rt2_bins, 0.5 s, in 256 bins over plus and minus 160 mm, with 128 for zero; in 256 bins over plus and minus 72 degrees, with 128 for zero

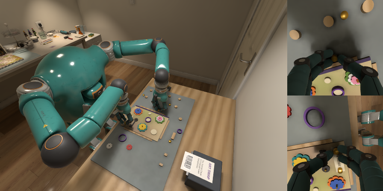R 375 -46 44, 0 0 -100, -99 13 0, 9, tips 0 -13 145, 12 13 147, -12 13 146. L 498 131 26, 0 0 -100, 92 -38 0, 9, tips 0 14 145, 12 -12 147, -12 -12 147. Base. Camera 690 -394 641, -36 64 -67, 88 47 -3

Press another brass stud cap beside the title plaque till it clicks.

0 113 130 128 128 128 128 231 128 126 128 128 129 128 128 128 129 128 128 129 128 128 128 255 128 126 128 128 130 128 128 130 128 128 128 128
